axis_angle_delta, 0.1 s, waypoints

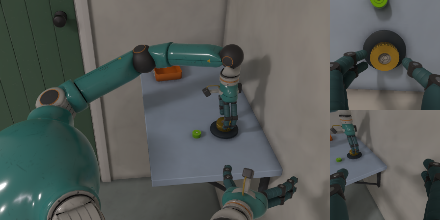R 497 -328 191, 75 61 -25, 65 -75 12, 126, tips 0 -75 146, 12 74 147, -12 74 147. L 636 45 55, 2 1 -100, 25 97 1, 60, tips 0 39 146, 12 -38 147, -12 -38 147. Base. Camera 86 -786 809, 30 75 -59, 93 -37 0

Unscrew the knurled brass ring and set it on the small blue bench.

right position: 0.0 0.0 0.0
left position: 0.0 0.1 0.0; rotation: 0.05 -0.01 -1.00 15.0; gripper: 6.1; thumb: 0.0 0.1 0.0; index: 0.0 -0.1 0.0; middle: 0.0 0.0 0.0
base: 0.1 -0.1 0.0
